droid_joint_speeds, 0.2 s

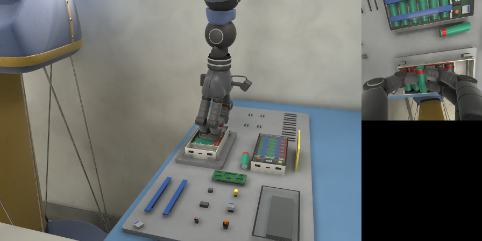R joints 102 33 -122 114 -59 0 -84, 669 -133 54, -1 7 -100, -32 -94 -7, 13, tips 0 -19 159, 15 14 160, -15 20 159. Torso joints 729. Base. Camera 739 -1048 433, -17 92 -36, 98 18 0

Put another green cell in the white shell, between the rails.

[-0.02, 0.00, 0.00, 0.00, 0.01, -0.02, 0.00, 1.00, 0.000, 0.000, 0.000, 0.000, 0.000, 0.000, 0.000, 0.000, 0.000, 0.000, 0.000, 0.000, 0.00]
